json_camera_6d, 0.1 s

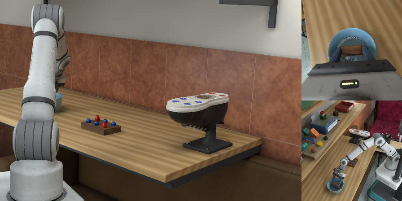R -447 -27 1975, -40 62 67, 82 -9 57, 63. Base. Camera 478, 4 -98 -21
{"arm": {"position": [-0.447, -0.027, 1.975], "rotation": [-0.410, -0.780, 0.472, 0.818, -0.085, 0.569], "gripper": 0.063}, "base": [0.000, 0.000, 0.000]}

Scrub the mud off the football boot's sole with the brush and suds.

{"arm": {"position": [-0.447, -0.016, 1.977], "rotation": [-0.410, -0.780, 0.472, 0.818, -0.086, 0.569], "gripper": 0.053}, "base": [0.000, 0.000, 0.000]}
